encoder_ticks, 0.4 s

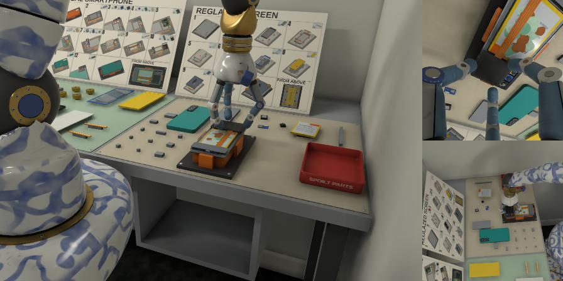R joints 7 20 -10 112 5 49 -121, 459 -109 58, 0 0 -100, -20 98 0, 52, tips 0 -34 146, 29 17 147, -29 17 147. Torso joints 433. Base. Camera -152 -419 324, 78 46 -42, 52 -85 3
2127,2274,1935,3319,2102,2606,674,52,0,-34,146,29,17,147,-29,17,147,433,0,0,2048

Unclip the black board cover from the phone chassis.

2128,2279,1936,3321,2103,2598,674,49,0,-31,146,27,16,147,-26,15,147,433,0,0,2048
